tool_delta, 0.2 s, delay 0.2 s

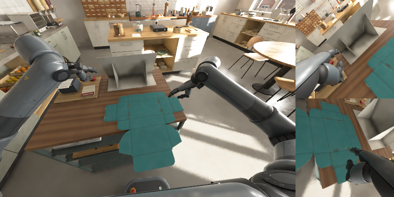R 220 424 386, 27 94 -22, -73 35 59, 50, tips 28 82 93, 33 143 96, 6 153 101, -22 144 97. L -297 310 385, -1 100 -2, 5 -2 -100, 49, tips 28 -82 93, 33 -142 97, 6 -153 102, -22 -144 97. Base. Camera 1412, 0 72 69, 100 0 0

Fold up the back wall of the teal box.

R498512528500500500499t500500500i501501499m500500500r500500500 L516529558487496524499t500500499i500500500m500501500r500500500
